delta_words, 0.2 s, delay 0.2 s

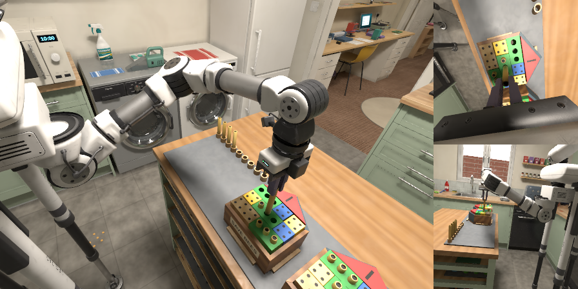R 153 398 336, 0 100 0, 84 0 54, 14. Base. Camera 606, 2 63 78, 100 -4 0

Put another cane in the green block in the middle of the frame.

R left 1 down 7 close 6 B500500500
